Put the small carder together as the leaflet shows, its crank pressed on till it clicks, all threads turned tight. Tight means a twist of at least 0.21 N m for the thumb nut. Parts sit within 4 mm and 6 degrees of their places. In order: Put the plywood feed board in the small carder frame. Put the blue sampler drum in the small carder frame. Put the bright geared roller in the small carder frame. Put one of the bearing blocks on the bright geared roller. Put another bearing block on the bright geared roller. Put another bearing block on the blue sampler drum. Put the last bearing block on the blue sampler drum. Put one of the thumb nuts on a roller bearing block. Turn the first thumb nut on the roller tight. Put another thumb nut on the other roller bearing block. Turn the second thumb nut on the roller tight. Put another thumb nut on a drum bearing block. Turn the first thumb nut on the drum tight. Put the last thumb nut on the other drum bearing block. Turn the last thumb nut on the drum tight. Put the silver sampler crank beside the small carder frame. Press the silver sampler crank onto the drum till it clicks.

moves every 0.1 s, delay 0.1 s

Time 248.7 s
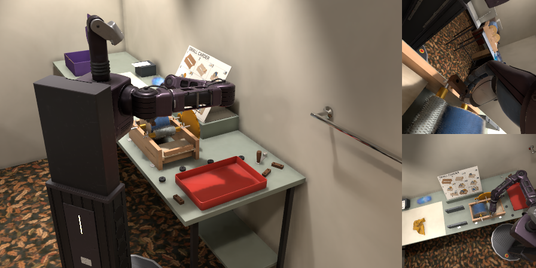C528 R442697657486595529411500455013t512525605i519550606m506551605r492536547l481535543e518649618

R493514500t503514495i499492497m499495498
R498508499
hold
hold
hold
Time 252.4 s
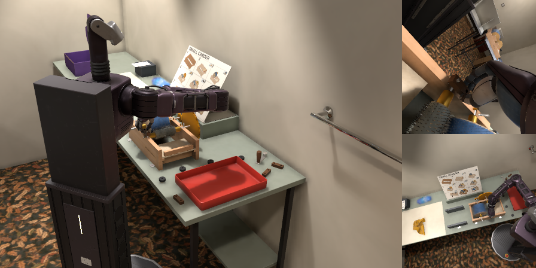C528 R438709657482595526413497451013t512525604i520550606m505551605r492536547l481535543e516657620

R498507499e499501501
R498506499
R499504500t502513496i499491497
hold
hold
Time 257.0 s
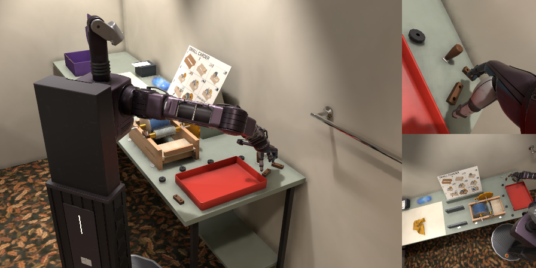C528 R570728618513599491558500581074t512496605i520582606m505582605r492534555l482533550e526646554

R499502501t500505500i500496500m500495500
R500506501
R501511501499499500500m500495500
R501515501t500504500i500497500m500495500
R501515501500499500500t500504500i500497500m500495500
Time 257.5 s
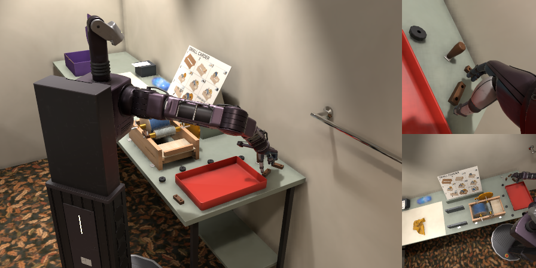C528 R571732619513599491558501582063t512501605i520578606m505576605r492534555l482533550e527648556

R500514500t500504500i500497500m500495500
R499510500t500504500i500497500m500495500
R499507500t500504500i500497500m500495500
Rt500504500i500497500m500495500
Rt500504500i500496500m500495500
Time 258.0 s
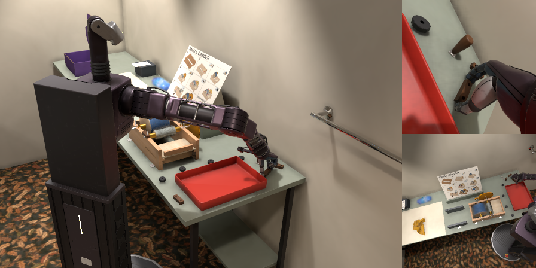C528 R571737619513599491557500582052t512506605i520573606m505569605r492534555l482533550e527650559

R499500500t500499500m500500499
Ri500496500
Ri500496500
Ri500496500m500500501
Ri500495500m500500501
R499499500t500504500i500499499m500499500
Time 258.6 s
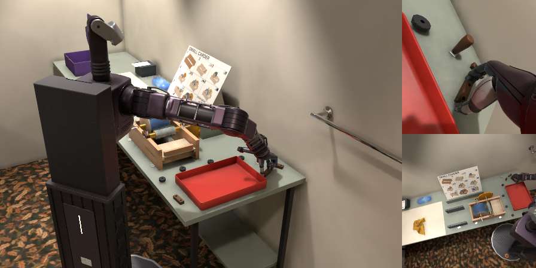C528 R571737619513599491557500582051t512505605i520568606m505569605r492534555l482533550e527650559

R499494500t501514499i499495499m500494499r500500499l500500499
R497487501500499500500t502523498i499492499m500490498r500500497l501500498
R490476503500495500500t502524497i499489499m500490498
R481467507500491500500t502524496i499486498m500488497l501500498
R470460512500488500500t501523496r500500498l500500498
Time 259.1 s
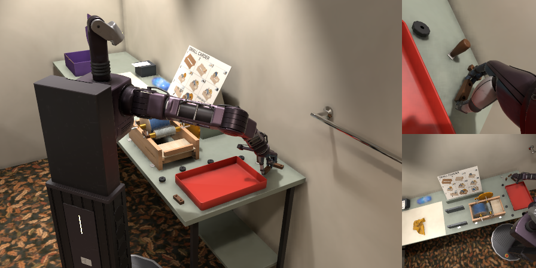C528 R569731619513599491554500584047t513508605i520568605m505568605r492534553l483533548e526646554

R461457516500486500500r500500498
R455457519500486500500r500500498l500500498
R453459520500486500500
R451461522500485501500r499500498l500501498
R450464524500485501500
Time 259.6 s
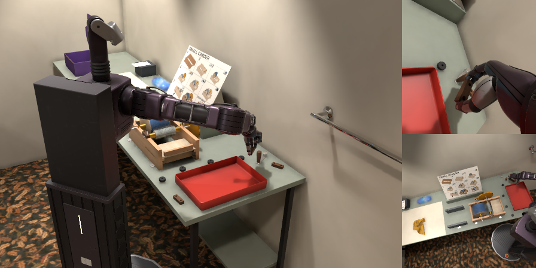C528 R550710627515599495534500594047t512508605i520567605m506568605r492534550l482533545e523642546

R449467525499485501500
R449469526499485500500r500501498l500501499
R448471528500484500500
R449474529500484501500
R449479530500484501500
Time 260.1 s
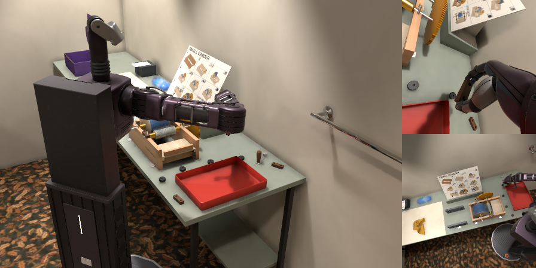C528 R525694640516599499508500600047t512508604i520567605m506568605r492535548l482534544e526642553

R448482532500483501500
R449487533500482500500
R449491534500482500500e508503549
R450497535500482500500e505501551
R452502537500481500500e501503554
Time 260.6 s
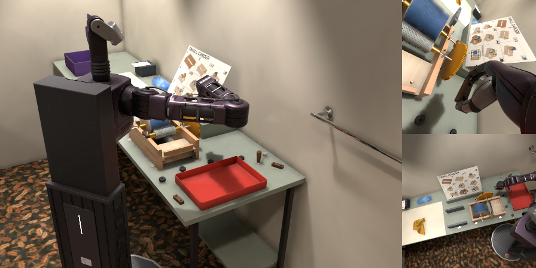C528 R500687656516599503478501598047t512508604i520567605m506568605r492535548l482534544e530645576

R456511537500481501500e497509552
R460519537500482501500e494511549
R466527534501486500500
R474530529501491500500
R485527518
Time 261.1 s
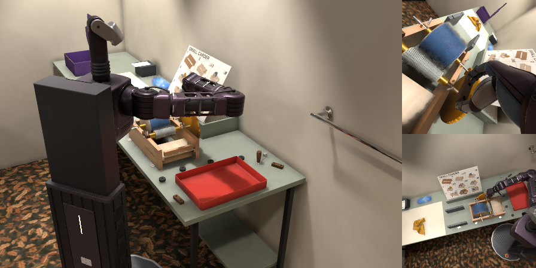C528 R480696673514599507452501587047t512508604i520567605m506568605r492535548l482534543e526651600

R494520508
R499511501501500500500
hold
hold
R499499500
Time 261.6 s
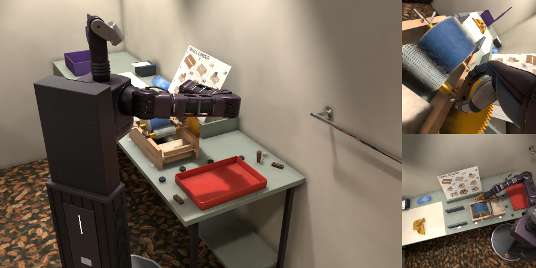C528 R478703677513599508449500586047t512508604i520567605m506568605r492535548l482534543e525654602

hold
R500500500501499500500t503524496r500501499l500501499
R500501500503498499500
R500502500503498499500
R499503501
R499504502501499500500
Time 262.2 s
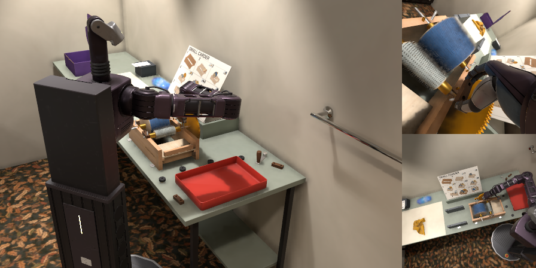C528 R478703677514598511448498585047t513508605i520567605m506567605r492536547l481535543e525654601

R499503502
R499502501
R499502500
hold
hold
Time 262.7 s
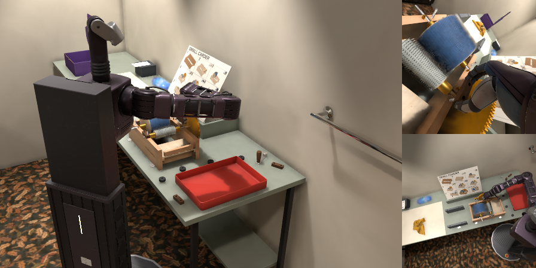C528 R478705678514598512447497585047t513508605i520567605m506567605r492536547l482535543e525655601

R499500500
hold
Rt501524496
R499500500
R499505500
R499510500
R499513500
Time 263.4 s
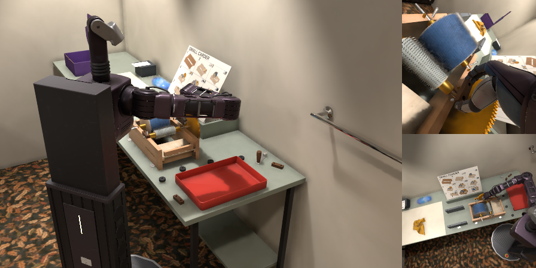C528 R478707678514598511447497585047t513508605i520567605m506567605r492536547l482535543e525656601

R499513499
R498512499
R499509499
R499505500
hold
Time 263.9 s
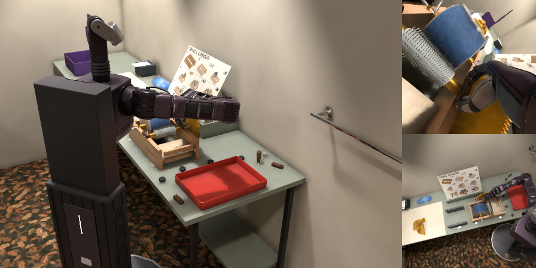C528 R478712678514598512447497585047t513508605i520567605m506567605r492536547l482535543e525659601

hold
R499500500t500518498i499490499m499491499
R499498500t500506500i500497500m500497500
R499495500t500499500i500501500m500501500
R499489500500501500500t500497500i500503500m500503500
R499475499500503500500t500495500i500505500m500505500
R501461498500505501500t500487500i500515500m500515500r500500503l500499503
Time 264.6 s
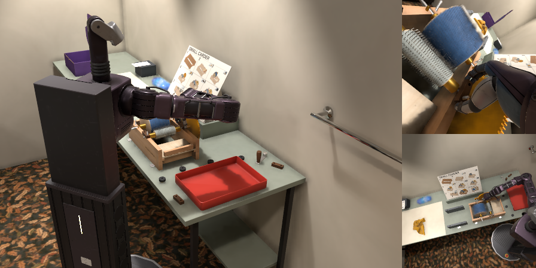C528 R478709678514598511448498585052t513505605i520570605m505570605r492536547l482535543e525657601

R506451496499511501500t500490500i500512500m500512500r500499503e506474494
R512449492498517502500t500495500r500498506l500499504
R520453488498522502500r500499504l501498503
R527461485499525503500r500500503l501498503
R533472482499528503500r500500502
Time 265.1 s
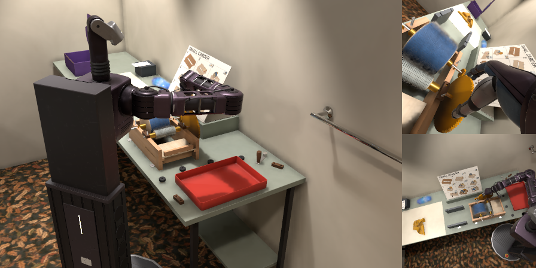C528 R485686674513599506471498596074t513496605i520582605m505582605r492534553l482533547e528646595

R536481480499529504500
R539490480499529503500r500500502l500500501
R541495480500529503500l500500501
R542501480500529503500r500500501l500500501
R542505479501529503500
